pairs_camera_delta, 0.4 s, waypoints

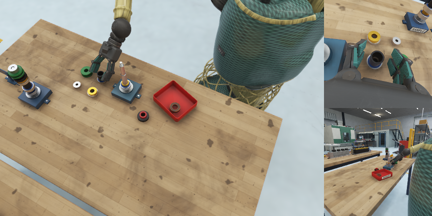R -292 -161 1130, -48 83 27, -78 -55 30, 68. Camera 966, 1 -49 -87

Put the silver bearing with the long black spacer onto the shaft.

position x=+0 y=+9 z=+14
